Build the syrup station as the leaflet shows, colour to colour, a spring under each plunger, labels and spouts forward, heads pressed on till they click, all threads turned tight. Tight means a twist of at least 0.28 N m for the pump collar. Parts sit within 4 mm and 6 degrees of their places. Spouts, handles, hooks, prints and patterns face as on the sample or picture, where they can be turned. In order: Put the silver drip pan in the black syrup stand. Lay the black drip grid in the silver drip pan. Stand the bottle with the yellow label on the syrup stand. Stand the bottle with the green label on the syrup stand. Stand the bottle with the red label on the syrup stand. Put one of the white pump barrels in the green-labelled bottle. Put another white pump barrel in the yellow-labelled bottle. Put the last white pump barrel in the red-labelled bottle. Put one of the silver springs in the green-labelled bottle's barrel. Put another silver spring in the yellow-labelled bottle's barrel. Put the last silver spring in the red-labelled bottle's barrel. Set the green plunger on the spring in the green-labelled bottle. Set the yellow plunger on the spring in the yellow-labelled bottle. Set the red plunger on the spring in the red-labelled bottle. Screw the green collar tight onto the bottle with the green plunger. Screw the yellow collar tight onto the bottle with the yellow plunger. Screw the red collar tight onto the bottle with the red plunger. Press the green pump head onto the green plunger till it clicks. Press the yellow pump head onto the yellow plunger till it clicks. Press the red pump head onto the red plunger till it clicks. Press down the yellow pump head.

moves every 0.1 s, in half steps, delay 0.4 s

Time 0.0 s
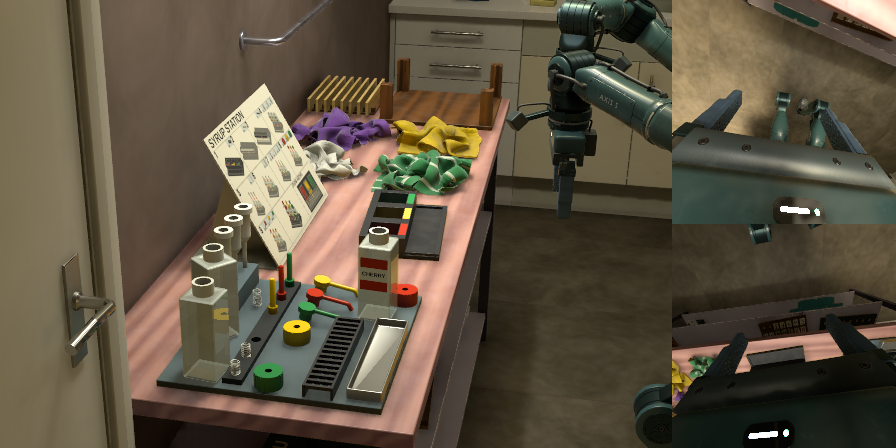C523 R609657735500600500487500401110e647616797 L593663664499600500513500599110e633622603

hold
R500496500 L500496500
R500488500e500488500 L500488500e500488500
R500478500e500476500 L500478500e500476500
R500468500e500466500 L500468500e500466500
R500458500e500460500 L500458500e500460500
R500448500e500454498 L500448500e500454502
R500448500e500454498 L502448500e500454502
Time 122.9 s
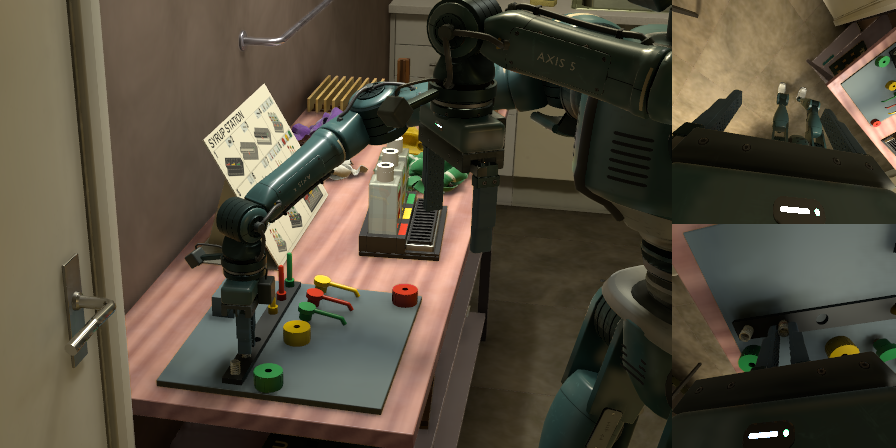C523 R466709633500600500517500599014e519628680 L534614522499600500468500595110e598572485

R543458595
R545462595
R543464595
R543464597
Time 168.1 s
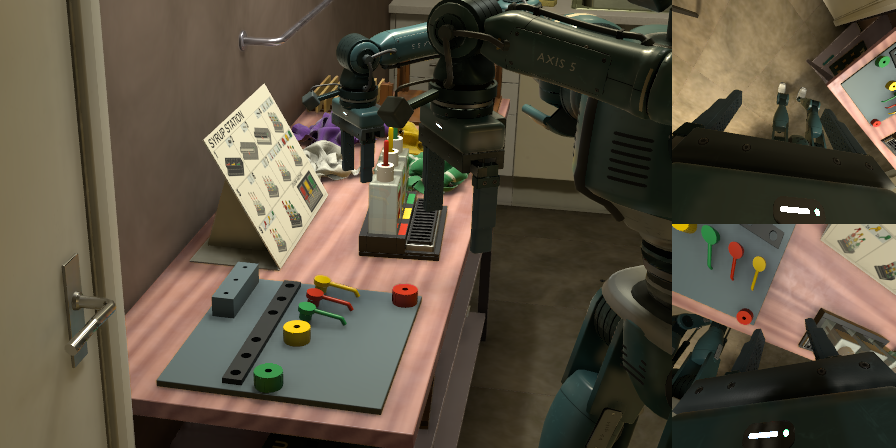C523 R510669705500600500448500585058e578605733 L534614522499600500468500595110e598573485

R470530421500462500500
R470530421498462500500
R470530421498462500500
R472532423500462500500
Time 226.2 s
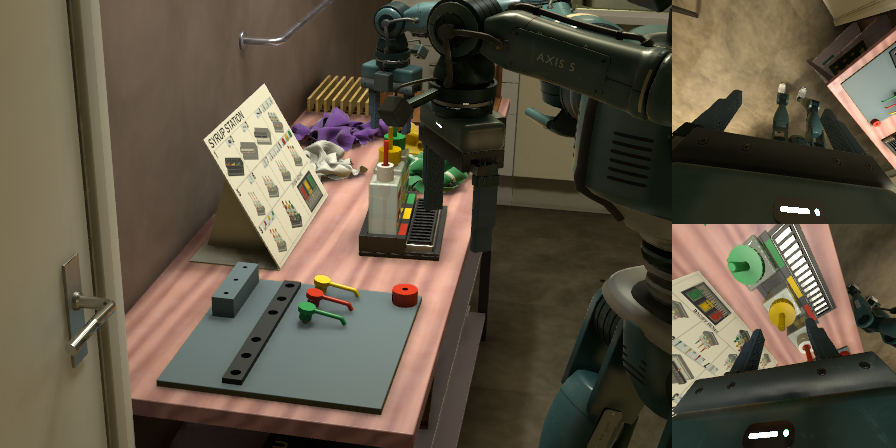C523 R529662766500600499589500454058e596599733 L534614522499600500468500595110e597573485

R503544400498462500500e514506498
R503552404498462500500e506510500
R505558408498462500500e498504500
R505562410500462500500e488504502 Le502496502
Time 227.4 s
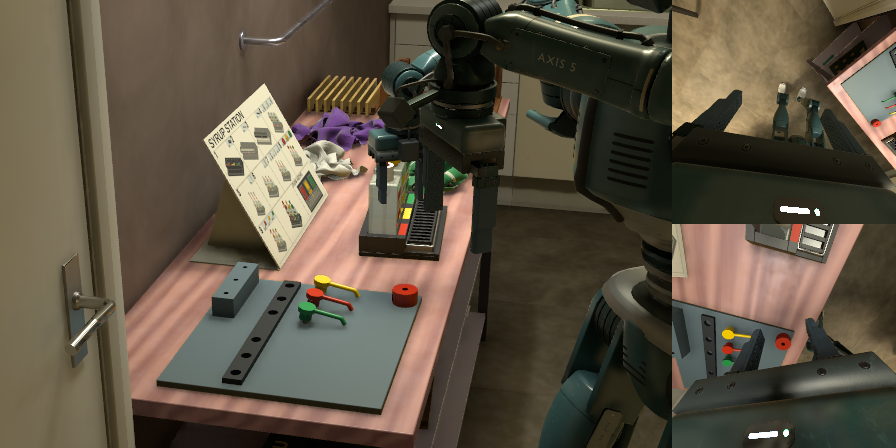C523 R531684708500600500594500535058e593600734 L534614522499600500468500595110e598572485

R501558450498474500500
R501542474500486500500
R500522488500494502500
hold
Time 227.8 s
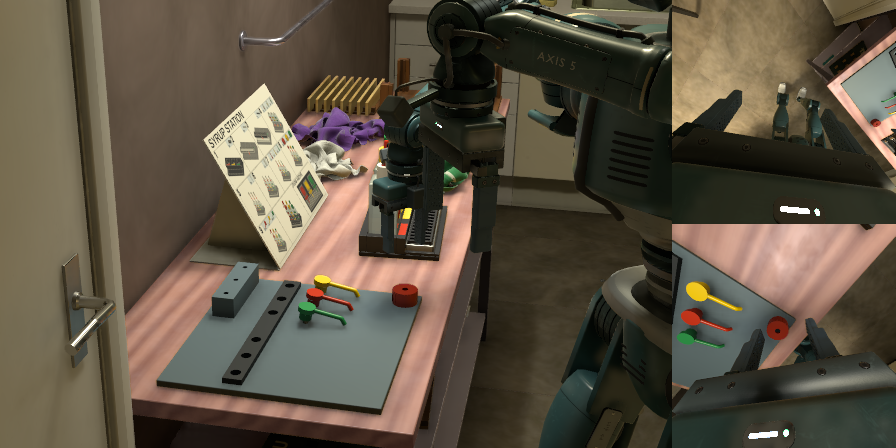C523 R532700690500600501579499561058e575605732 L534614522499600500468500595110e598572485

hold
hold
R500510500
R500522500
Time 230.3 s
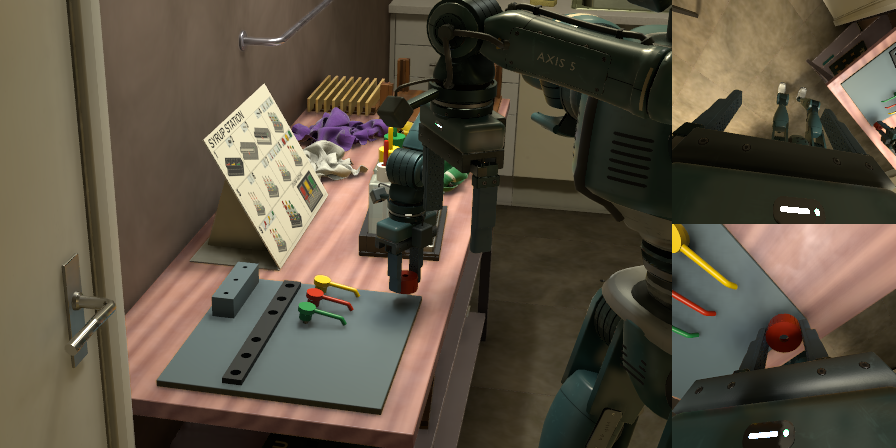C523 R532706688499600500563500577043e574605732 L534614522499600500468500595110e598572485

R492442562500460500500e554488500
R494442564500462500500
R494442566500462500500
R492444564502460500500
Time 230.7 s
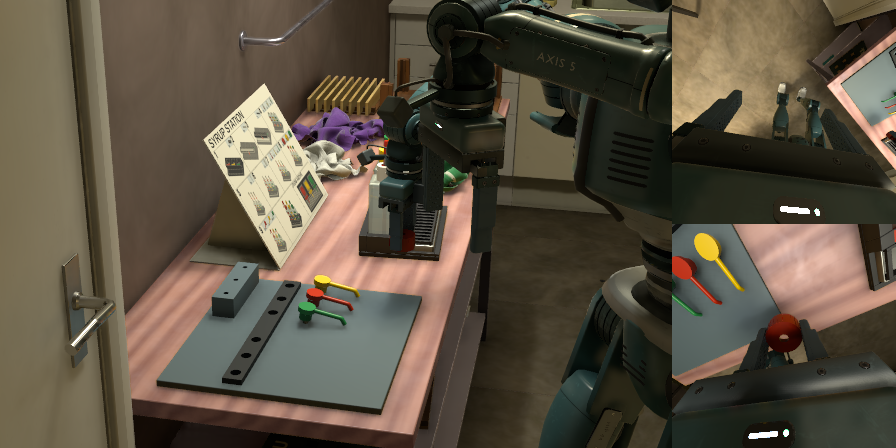C523 R531692699499600500539500592043e588600734 L534614522499600500468500595110e598573485

R492446564502460500500
R492448566500462500500e520498497
R494448568500462500500e516506498
R494448570500460500500
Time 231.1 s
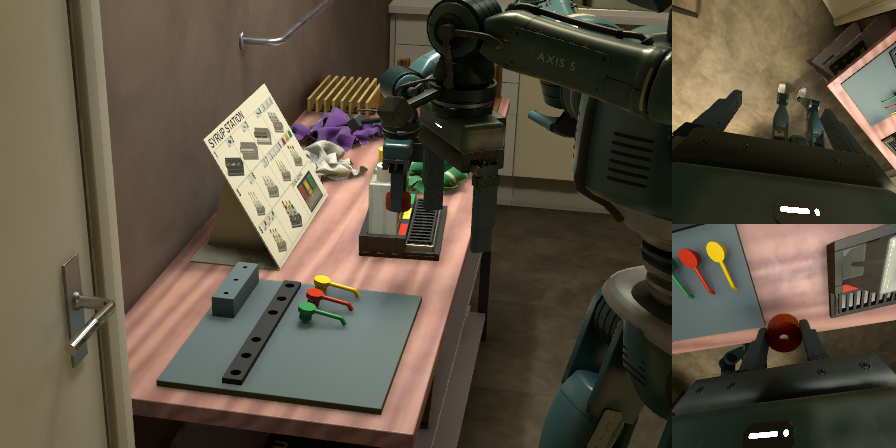C523 R529679713499600500511501599043e598597733 L534614522499600500468500595110e598573485

R492452572500460500500
R492456572502462498500
R492466572502464498500
R494482568500466500500
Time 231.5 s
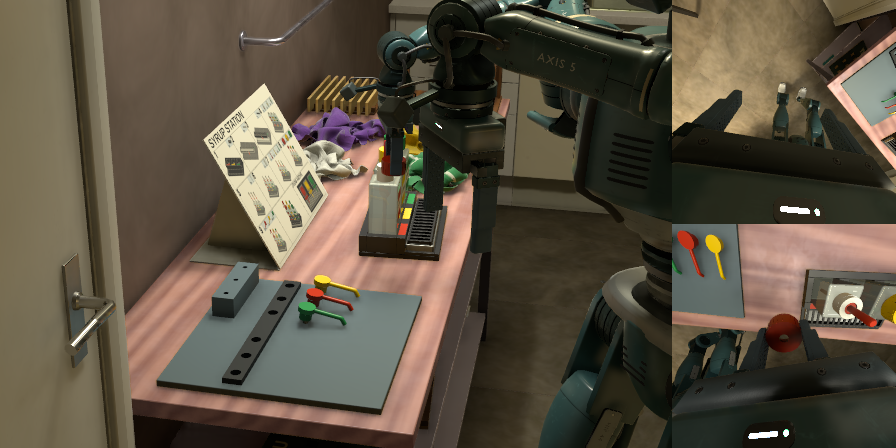C523 R528667728499600499482500598043e602597732 L534613522499600500468500595110e598572485

R497506550500472500500e492510502
R497522526502482500500
R498518510502492500500
hold
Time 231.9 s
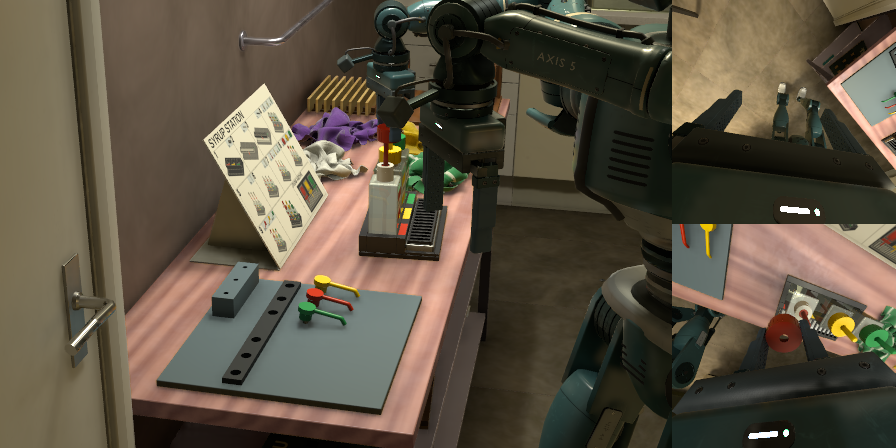C523 R526659743500600499455501589043e599597733 L534614522499600500468500595110e598572485

hold
hold
R500510500
R500518500
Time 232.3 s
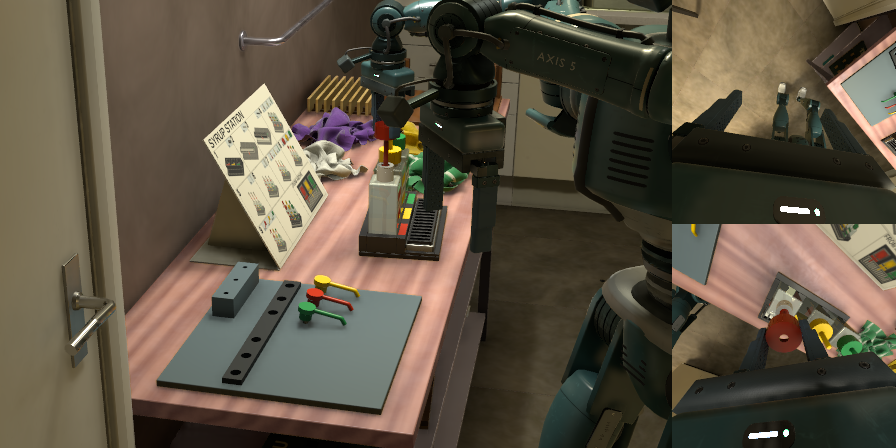C523 R526661749500600500445500584043e598598733 L534614522499600500468500595110e598572485

R500522500
R500522500500498502500
R500518500
R500514500
R500512500
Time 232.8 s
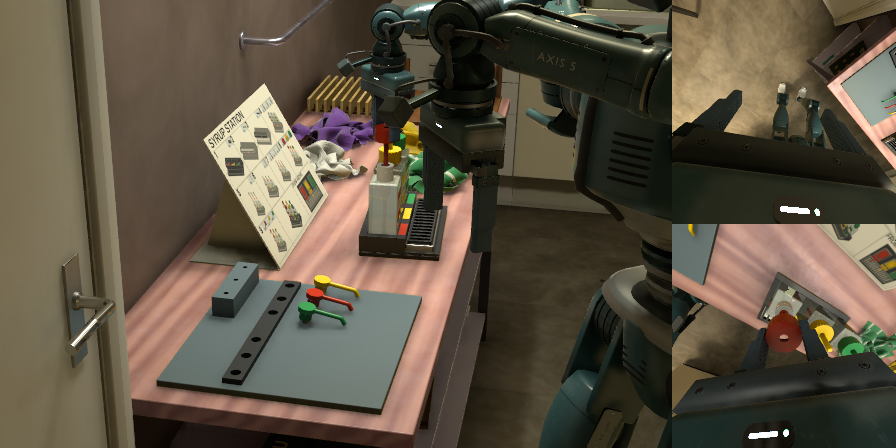C523 R526664749500600500446500584043e598598733 L534614522499600500468500595110e598572485

R500510500
R500508500
R500508500
hold
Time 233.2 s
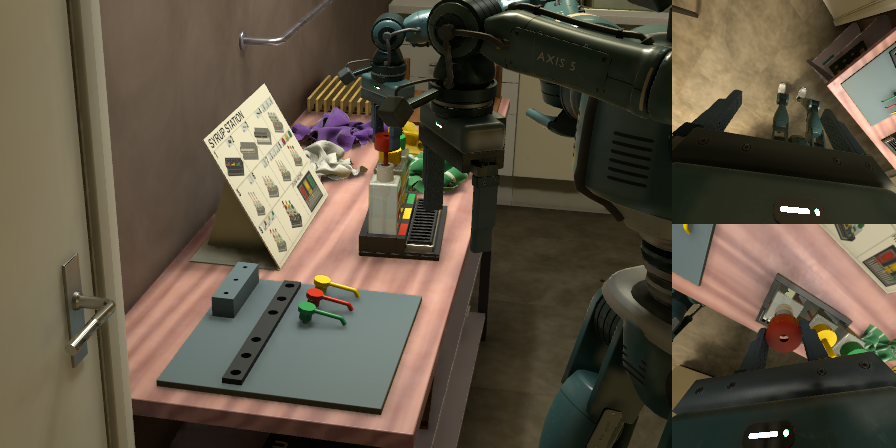C523 R526668749499600500445500583043e598599733 L534614522499600500468500595110e598572485

hold
hold
R500504500
R498510500
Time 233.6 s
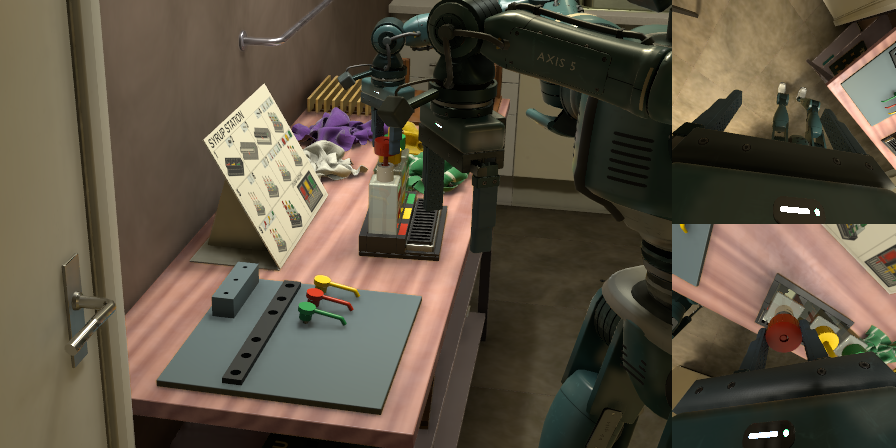C523 R526670749499600500445500583043e597599733 L534614522499600500468500595110e598572485

R498518500
R500524500
R502522500
R500518500
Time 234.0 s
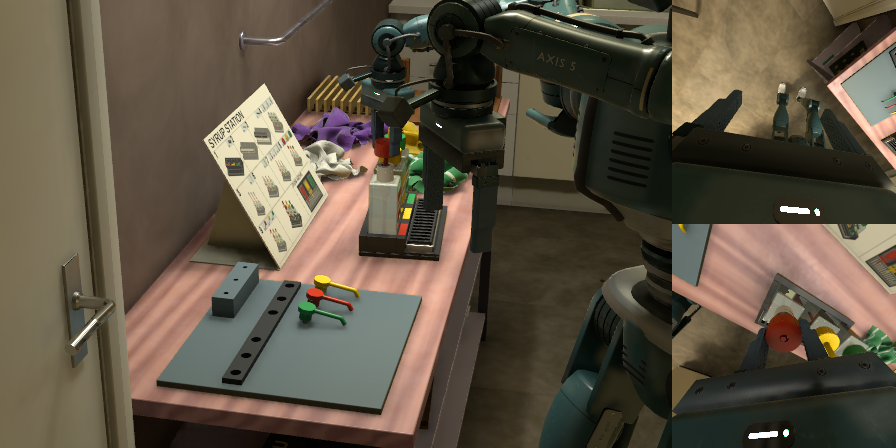C523 R526671749499600500445500583043e597599733 L534614522499600500468500595110e598572485

R500514500e496512502
R500514500e496512502
R500512500e498502500
R500510500
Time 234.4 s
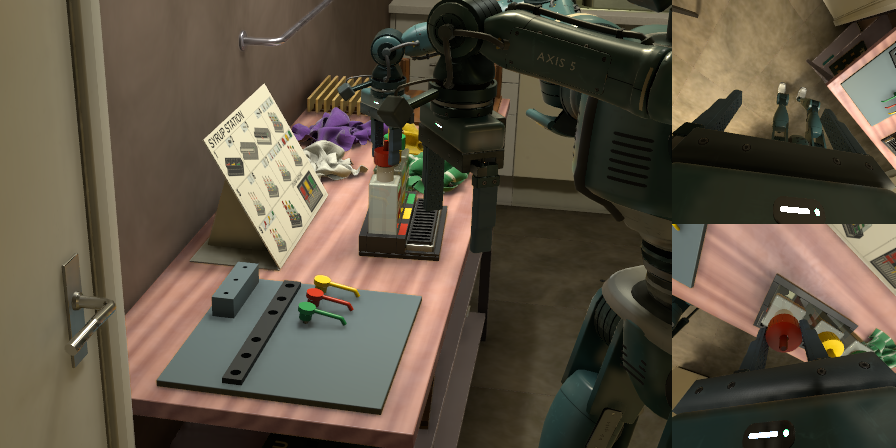C523 R526675749499600500445500583043e596599733 L534614522499600500468500595110e598572485

R500508500
R500508500
R500506500
hold
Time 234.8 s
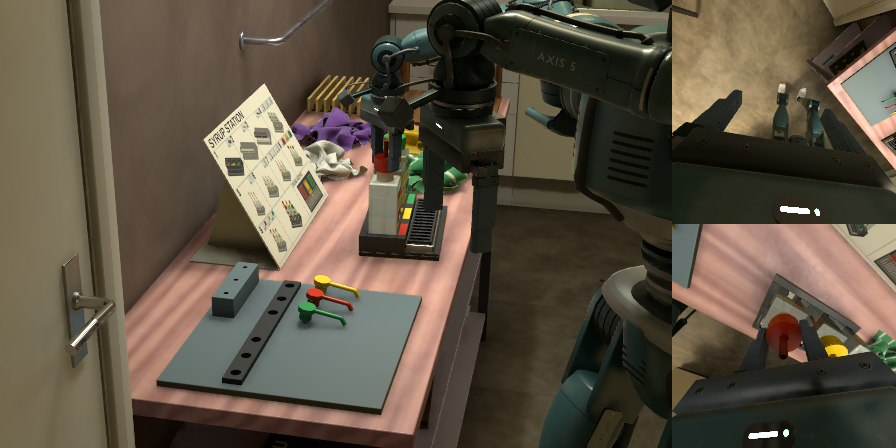C523 R526678749499600500445500583043e596600733 L534614522499600500468500595110e598573485

hold
R500504500498544500500
R500504500498586500500e500500500
R500504500500602500500
R500502500500604500500
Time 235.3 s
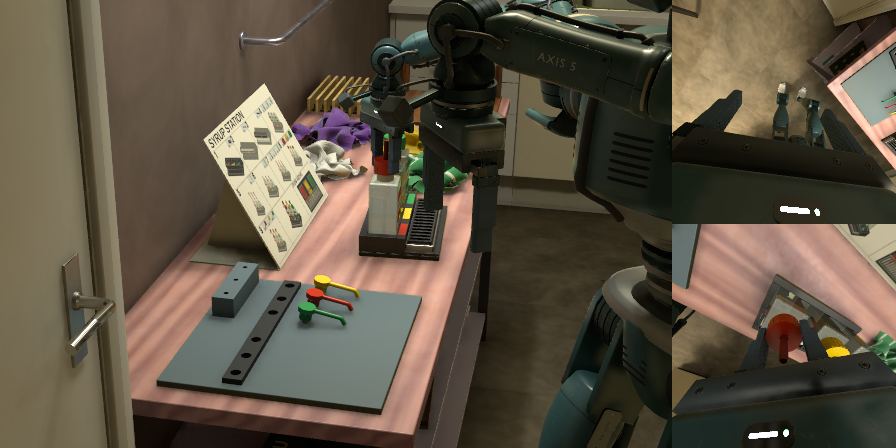C523 R526679749499600500445500583043e595600733 L534614522499600500468500595110e598573485

R500502500498606500500e498498500
R500502500498604500500
R500502498498602500500
R500502498498604500500e498496500
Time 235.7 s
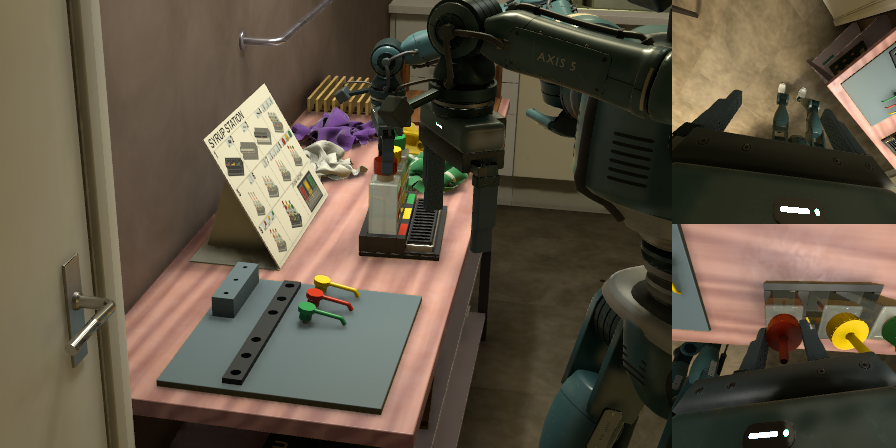C523 R526679749499600500511500599043e595599733 L534614522499600500468500595110e598572485

R500502498498604500500
R500502498498604500500e500500500
R500502498498604500500
R500502500498602500500
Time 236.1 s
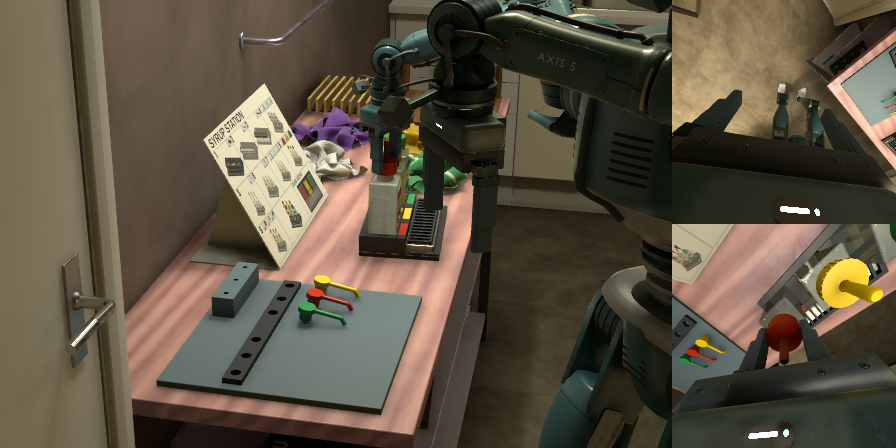C523 R526679749499600500578501563043e594598733 L534614522499600500468500595110e598572485

R500502500498604500500e496496500
R498502498498604500500
R498502498498602500500e498500500
R500502500498604500500
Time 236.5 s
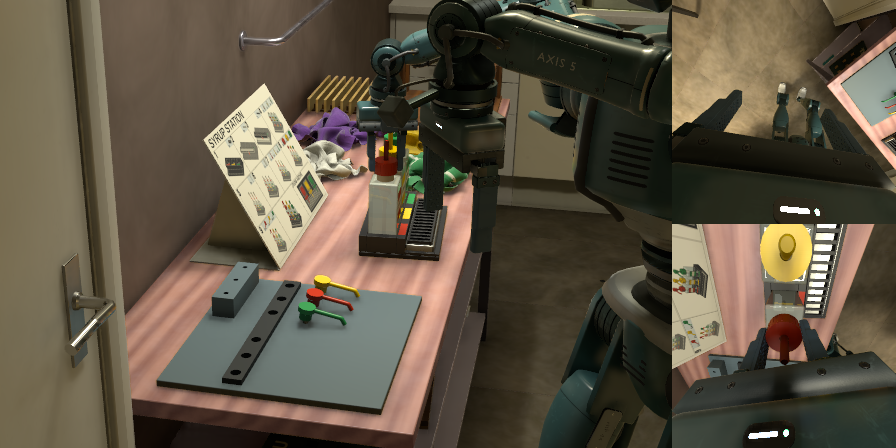C523 R526679749499600500600501491043e594597733 L534614522499600500468500595110e598572485

R500502500498604500500
R500500500498596500500e500498500
R500500498498560500500
R500500500498522502500
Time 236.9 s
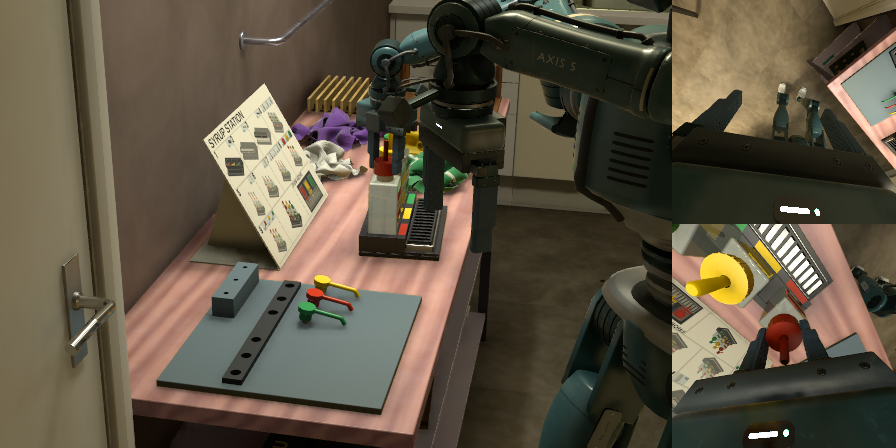C523 R526679749500600500564500423043e593597733 L534614522499600500468500595110e598573485

hold
hold
hold
hold
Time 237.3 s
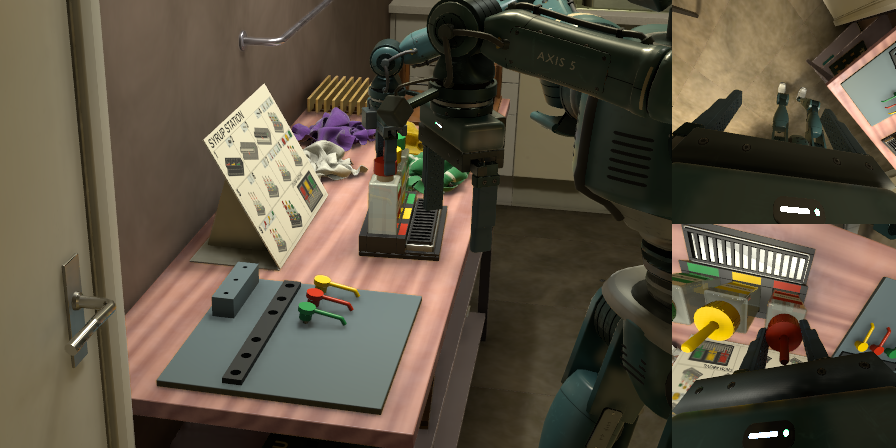C523 R526679749500600500523500403043e593596733 L534614522499600500468500595110e598572485

R498500498
hold
R498502498
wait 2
R498500498500500500510
hold
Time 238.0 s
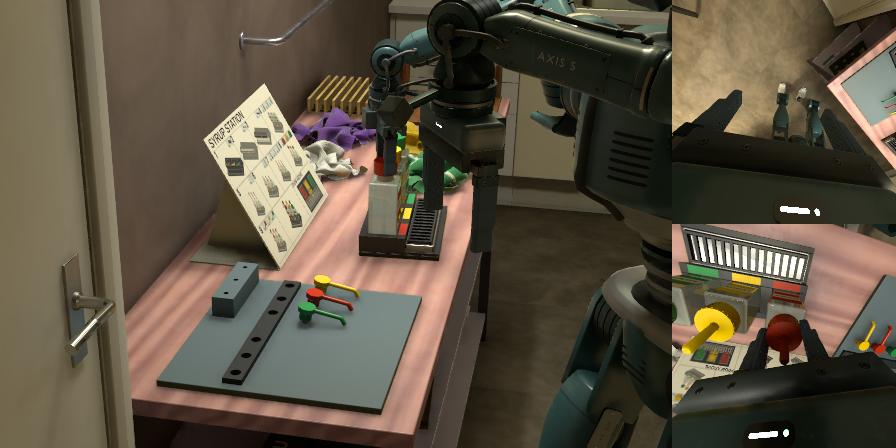C523 R526679749500600500523500403043e593596733 L534614522499600500468500595110e598572485

hold
hold
R502500502498494502500
R502500500498456500500
R500500500500418500500
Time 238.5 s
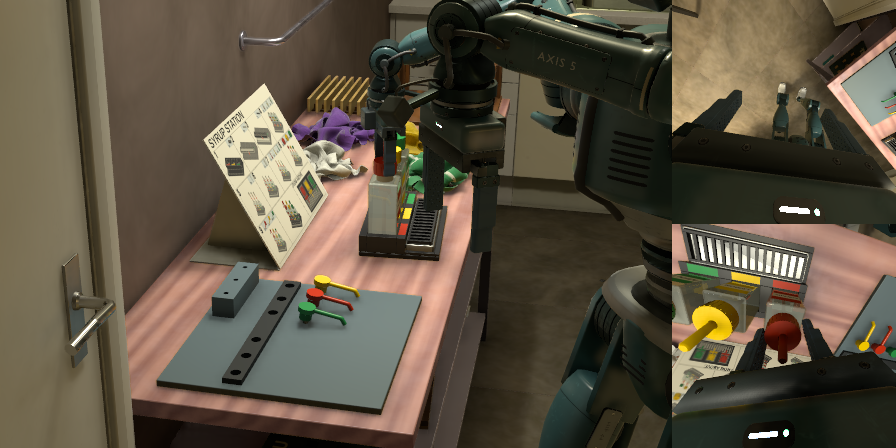C523 R525679748500600500524500403053e593596733 L534614522499600500468500595110e598572485

R498500500502400500500e506508500
R500500500502394502500
R500500500500394500500
R500500500500396500500e504504500
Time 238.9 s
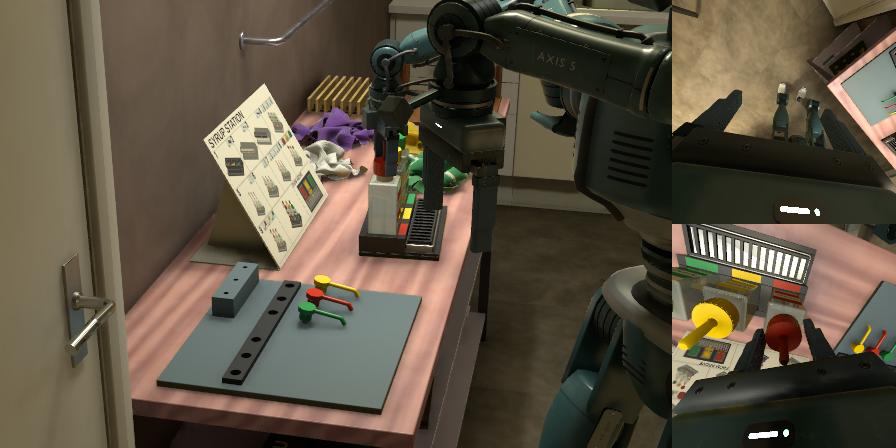C523 R526679749500600499544499410053e593596733 L534614522499600500468500595110e598572485

R500500500500396500500
R500500500500394500500
R500500500500394500500e504506500
R500500500500396500500
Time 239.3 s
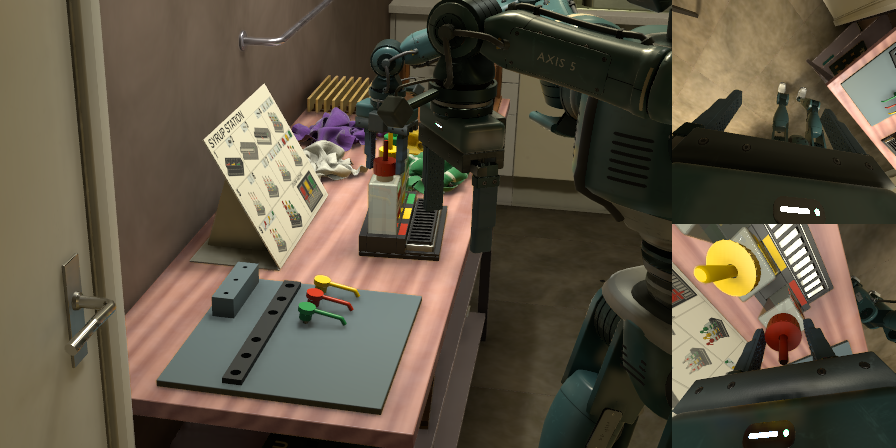C523 R526679749500600499595500467053e594598733 L534614522499600500468500595110e598572485

R500500500500396502500
R500500500500396502500e504504500
R500500500502396500500
R500500500502396500500e504506500
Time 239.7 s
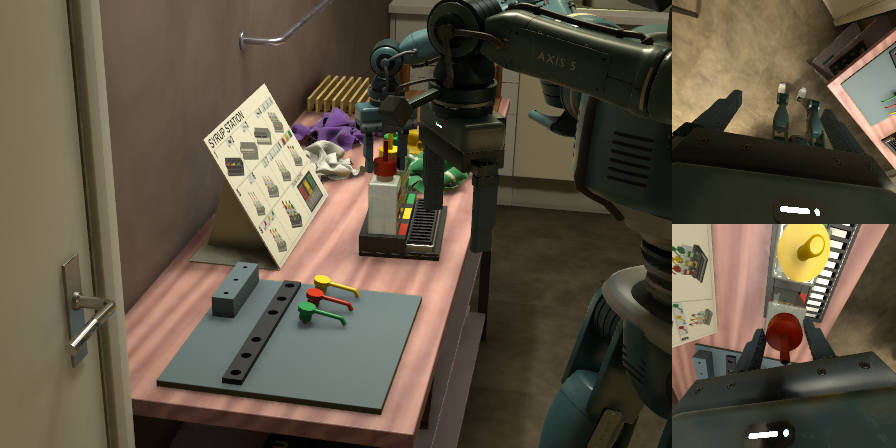C523 R526679748500600499590501544053e594599733 L534614522499600500468500595110e598572485

R498500500500396500500
R500500502500394500500e504506500
R500500500500394500500
R500500500500396500500
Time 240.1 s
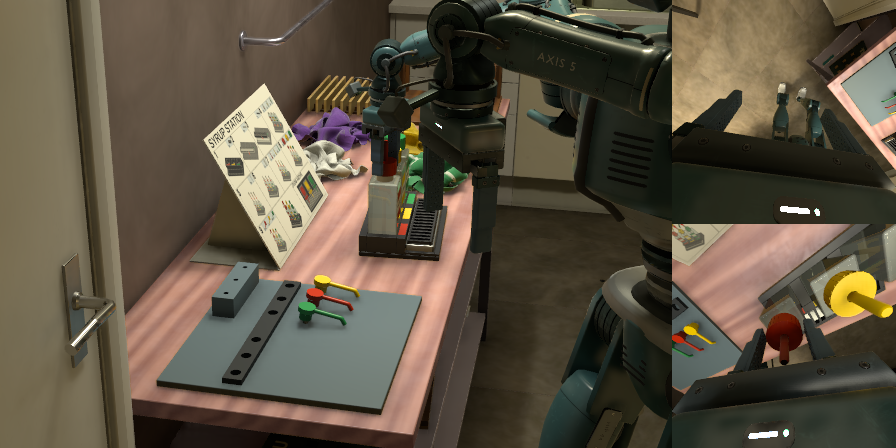C523 R526679749500600500533500594053e594599733 L534614522499600500468500595110e598572485

R500500500500396500500e502504500
R500500500500396500500
R500500500500396502500e506508500
R500500500500396502500
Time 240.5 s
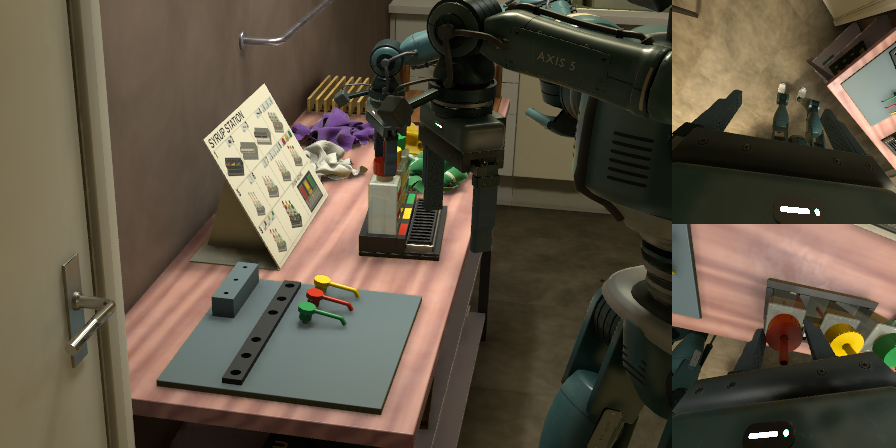C523 R526679749500600499456500590053e594600733 L534614522499600500468500595110e598572485

R500500500500394500500
R500500500500396500500e502504500
R500500500500396500500
R500500500500396500500
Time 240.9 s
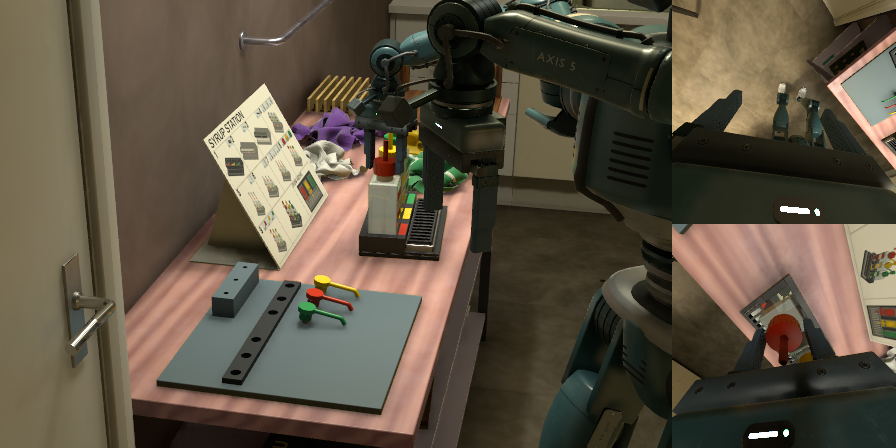C523 R526679749499600499406499533053e595601733 L534614522499600500468500595110e598573485

R500500500502396500500e502504500
R498500500502402500500
R500500500500438500500
R500500500500478500500
